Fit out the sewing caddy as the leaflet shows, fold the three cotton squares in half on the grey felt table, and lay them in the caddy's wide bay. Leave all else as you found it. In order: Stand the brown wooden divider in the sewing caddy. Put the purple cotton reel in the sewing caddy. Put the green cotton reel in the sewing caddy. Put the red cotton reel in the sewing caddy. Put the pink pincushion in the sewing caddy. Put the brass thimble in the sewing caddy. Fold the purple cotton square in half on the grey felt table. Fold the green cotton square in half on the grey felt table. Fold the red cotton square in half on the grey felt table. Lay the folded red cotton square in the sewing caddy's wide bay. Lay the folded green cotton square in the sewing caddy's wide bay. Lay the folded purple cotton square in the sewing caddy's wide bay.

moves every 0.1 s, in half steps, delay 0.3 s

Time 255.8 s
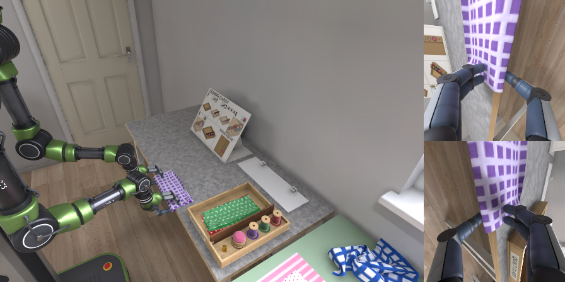C534 R458709436565566538557425533031t500475645i512523646m488523646e379638355 L433708479565566537443575467031t500524645i512477646m488476646e324638452

R498488499489500517500t500504501i500492501m500496501 L496488498492500516500t500496500i500504500m500504500
R498488499491500518500i500496500m500496500 L496488498489500517500t500496500i500505500m500505500
R498488499491500518500t500505500i500495500m500494500 L496488498489500517500t500495500i500505500m500505500
R495490497492500516500t500506500i500494500m500494500 L496488498491500518500t500496500i500505500m500504500
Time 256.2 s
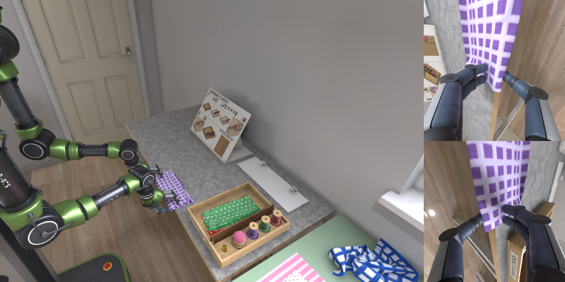C534 R458707436559573534563432537026t500478645i512522646m488521647e381638358 L433707479559573534436568464023t500520645i512480647m488479647e327638453

R496488498490500515500t500506500i500495500m500495500 L496490498492500516500t500496500i500505500m500505500
Rt500502500i500498500m500498500 L499490497t500499500i500501500m500501500
Rt500504499i500497499m500496499 L498494499t500496499i500503499m500503499
Rt500501500i500498500m500498500 Lt500494498i500504499m500504499
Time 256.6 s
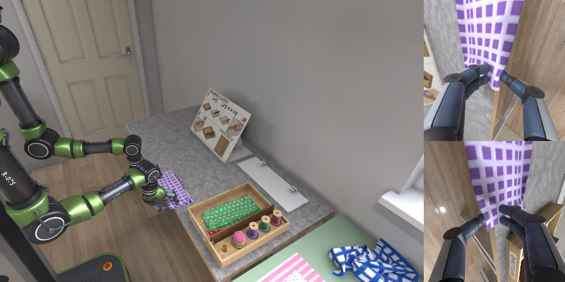C534 R457706436552580530569440540013t500484646i512515647m488515647e384638361 L432705479552580530430560460012t500515645i512486647m488485646e331638454

Rt500504499i500497499m500497499 Lt500495498
Rt500503500i500498500m500497500 Li500503499
Rt500505500i500496500m500495500 Lt500498499m500502499
R498498499
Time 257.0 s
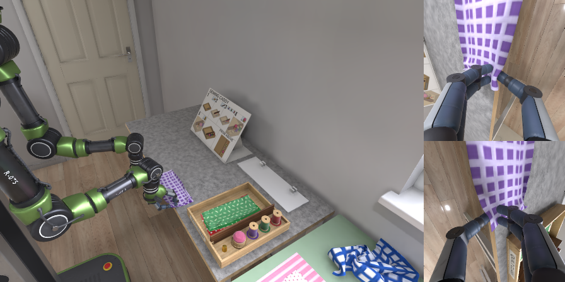C534 R457705435549583528571444542007t500488645i512512646m488511647e386637363 L432705479549583528428556459003t500510644i512490646m488489646e333637454

Rt500504500i500496500m500495500 Lt500499500i500501500m500501500
Rt500505500i500495500m500495500
Rt500505500i500495500m500494500
Rt500506500i500494500m500494500 Lt500499500i500501500m500501500
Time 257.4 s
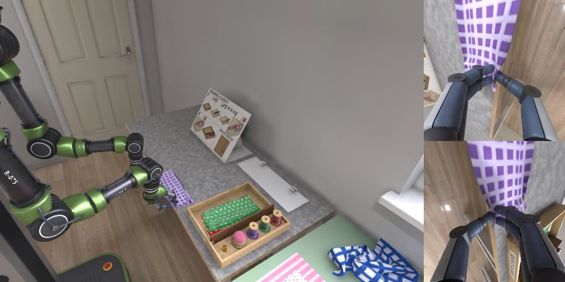C534 R457705435549583528571444542000t500492645i512509647m488507647e386637363 L432705479549583528428556459000t500507643i512492645m488491645e333637454

Rt500502499i500493499m500494499
Rt500507497i500495498m500494497
Rt500511495i500492496m500491495 Lt500499500i500501500m500501500
Rm500491496
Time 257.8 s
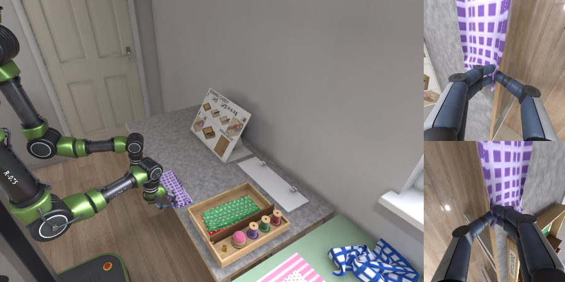C534 R457705435549583528571444542000t500493648i512506648m488506649e386637363 L432705479549583528428556459000t500507643i512493645m488491645e333637454

R498496499i500493497 L498496499
R498484499505500494500 L499484497504500493500t500499500i500501500
R496468500509500487500 L498468495507500486500m500501500
R495458502512500481500 L498456495510500480500
R493454501510500480500 L497454494512500481500t500498499i500502499
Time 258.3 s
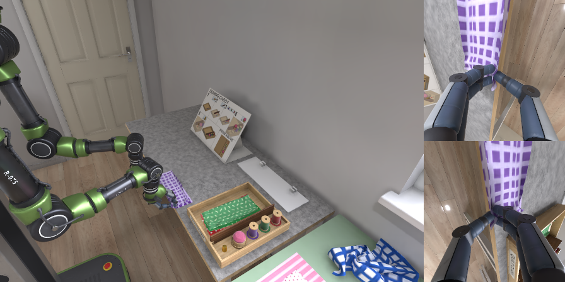C534 R457705435549583528571444542000t500493647i512506648m488505648e386637363 L432705479549583528428556459000t500507644i512493645m488492645e333637454

R496466500508500484500 L498466495509500487500m500502499
R497480501
L500492500502500496500
hold
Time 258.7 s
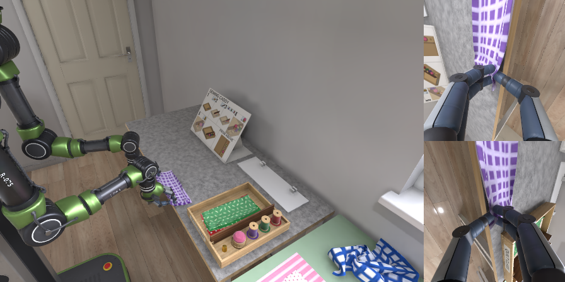C534 R457699436555577532567436539000t500493647i512506648m488505648e382638359 L432699478555577532433564462000t500506644i512493646m488492646e328638453

Lm500501500
hold
hold
hold
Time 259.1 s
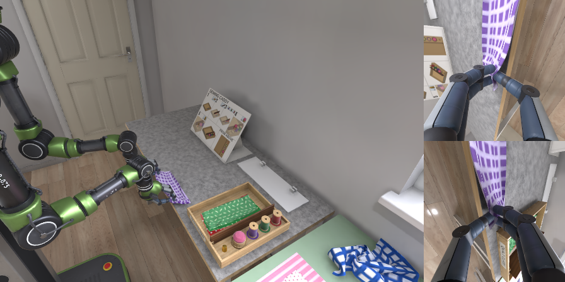C534 R457697436558574534564433537000t500493647i512506648m488505648e381638357 L432697478558574534435567463000t500506643i512493645m488492645e326638453

R497500501 L498500499
L497502501
hold
hold
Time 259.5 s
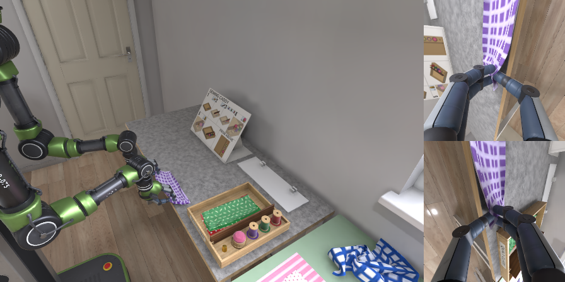C534 R457697436558574534564433537000t500493647i512506648m488505648e381638357 L432696478558574533436567463000t500506643i512493645m488492646e326638453

L498498499
hold
hold
hold
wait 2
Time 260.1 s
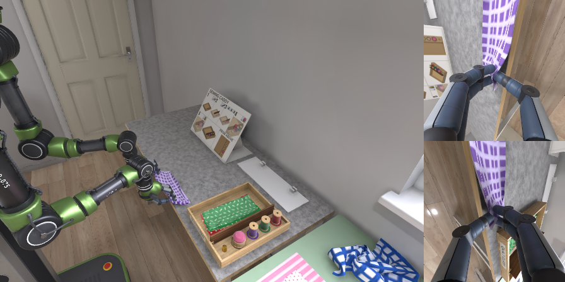C534 R457697436558574534564433537000t500493647i512506648m488505648e381638357 L432697478558574533436567463000t500506643i512493645m488492646e326638453

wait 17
R500476500501500498500 L500476500502500496500
R504450502503500495500 L502450501504500493500
R505416503506500489500 L505416503506500489500
R507392504509502487500 L511392506507500486500
R507380513509506487500 L518380518510504485500
R505382525508512488500 L523382534509510487500
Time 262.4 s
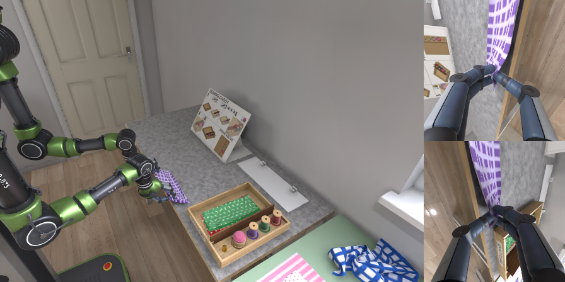C534 R457693436559573534563432537000t500493647i512506648m488505648e381638357 L433692478559573534437569464000t500506643i512493645m488492646e325638453

R498408546505524494500 L532404564505522494500
R491436565503534499500 L542432589502534501500
R483462581500542504500 L550458607501542507500
R478476590498546508500 L553472615500546509500
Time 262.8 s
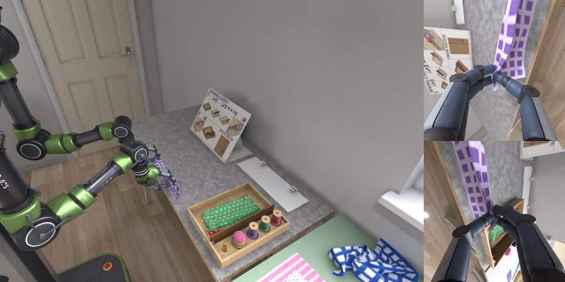C534 R458674439565567535560426531000t500493647i512506648m488505648e380638357 L436674481566567535441575469000t500506643i512493645m488492646e325638452

R476480594499548511500 L554480614499548511500
R475482595499548511500 L553480611499548511500
R474482597499548511500 L553482606499548511500
R474482597499548511500 L554482605499548511500
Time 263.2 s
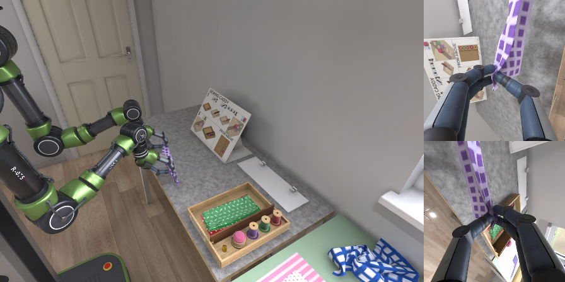C534 R456668451570569520567427517000t500493647i512506648m488505648e387637368 L444667498570569520433573483000t500506643i512493645m488492646e337637457

R477480601499548511500 L555482603499546511500
R477480601501546512500 L553482597499546511500
R480480591499540511500 L547484583500540509500
R482484574500534509500 L537486567501534507500
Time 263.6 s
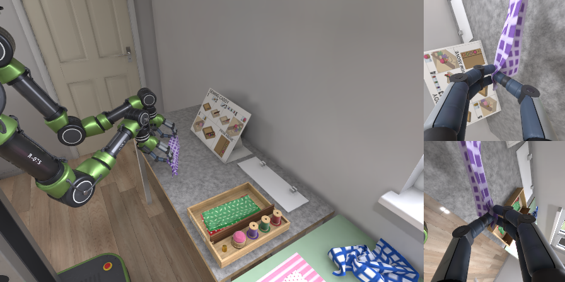C534 R453666467569573500573431498000t500493647i512506648m488505648e393632386 L453665515569573500427569502000t500506643i512493645m488492646e353632469

R487488547 L524490542502522505500
hold
R495496504502504501500
hold
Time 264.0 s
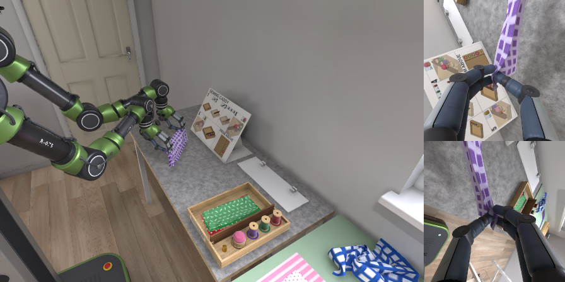C534 R450663481563576484574435483000t500494647i512506648m488505648e398623404 L461663528563576485426565517000t500506643i512493645m488492646e367623482

R499498497502500501500
hold
hold
hold
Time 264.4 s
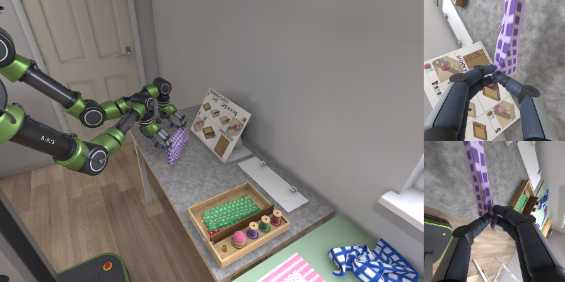C534 R449663483562577483574436480000t500494647i512506648m488505648e398621408 L462663529562577483426564520000t500506643i512493645m488492646e370620485

hold
R500498496 L500496496
hold
hold
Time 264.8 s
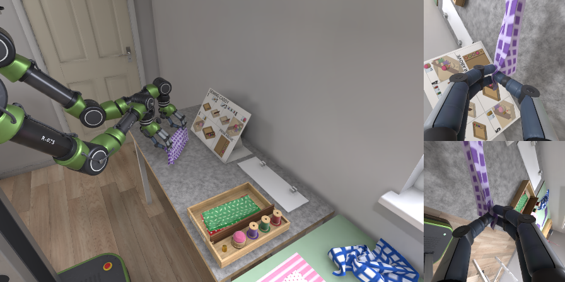C534 R449663483562577483574436480000t500494647i512506648m488505648e399620408 L462663530562577483426564520000t500506643i512493645m488492646e370620485

hold
hold
B501501497
B503502489
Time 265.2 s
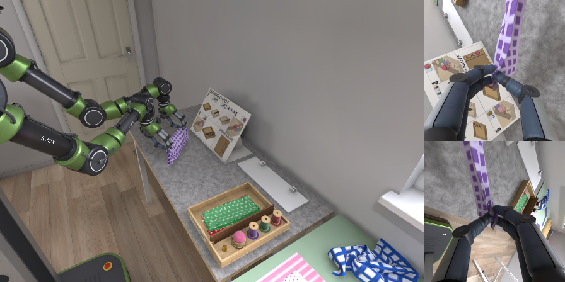C534 R449663483562577483574436480000t500494647i512506648m488505648e399621408 L462663529562577483426564520000t500506643i512493645m488492646e370620485

B507504477
B511505465
R504500497 B514507454
B517509444
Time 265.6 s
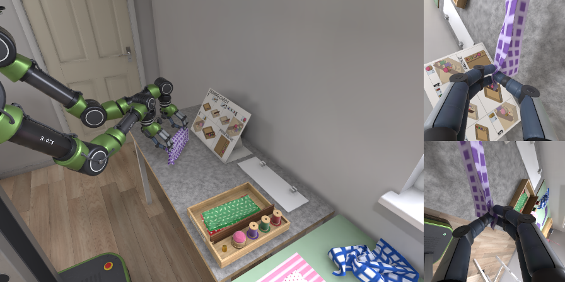C534 R451663481562577482574436478000t500494647i512506648m488505648e399621407 L465662527562576482427565522000t500506643i512493645m488492646e372620485

B519510436
B521510429
B523511424
L498496495 B524512421
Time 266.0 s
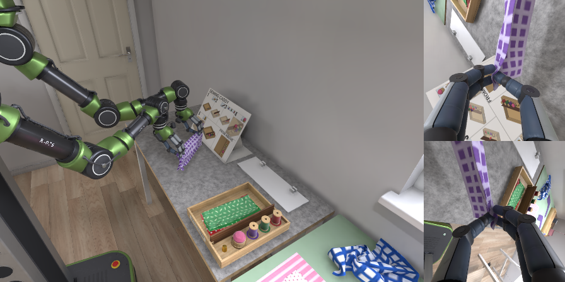C534 R467663469558577473570436468000t500494647i512506648m488505648e404620404 L487663513559576473431564532000t500506643i512493645m488492646e387620485

B524512420
Lt500498500 B524511420
B524511422
B523511427
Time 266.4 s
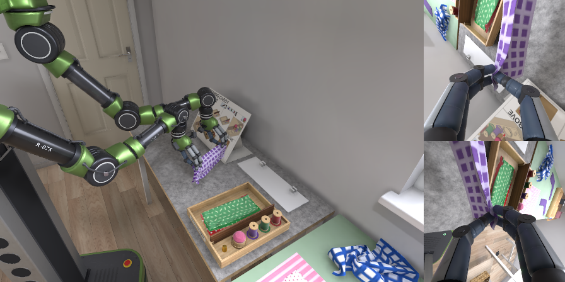C534 R487663447551577461561436453000t500494647i512506648m488505648e410621398 L516663485551577461439564547000t500506643i512493645m488492646e411620480

Lm500502499 B520510433
B518509440
B515508449
B512507459
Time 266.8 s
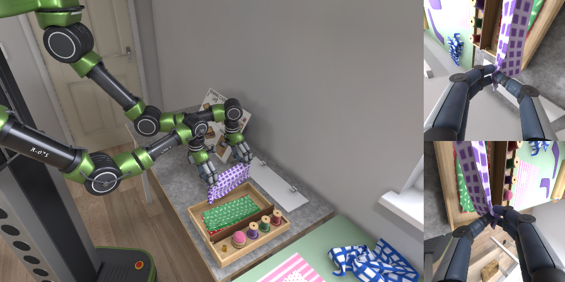C534 R501663420541577451549436441000t500494647i512506648m488505648e416621389 L539663451541577451451564559000t500506644i512493645m488492646e435620469

B508505470
B505503482
hold
hold
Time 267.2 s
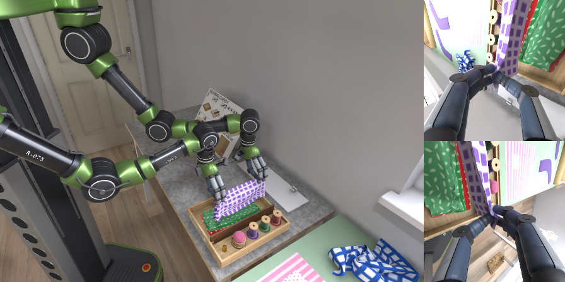C534 R507663402533577446540436434000t500494647i512506648m488505648e418621383 L548663428534577445460564565000t500506644i512493645m488492646e450620459

hold
hold
hold
hold
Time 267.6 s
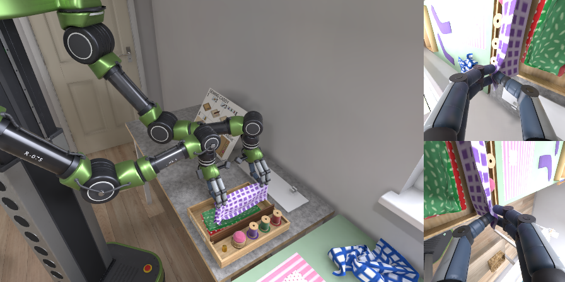C534 R507663400532577445539436434000t500494647i512506648m488505648e418621382 L549662424533577445461564566000t500506644i512493645m488492646e453620456

hold
hold
hold
hold
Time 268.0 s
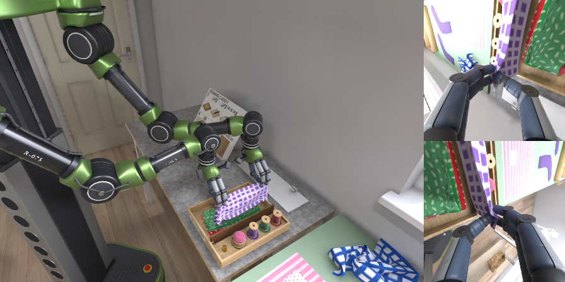C534 R508663400532577445539436434000t500494647i512506648m488505648e419621382 L549663424533577445461564566000t500506644i512493645m488492646e453620457

hold
hold
hold
hold
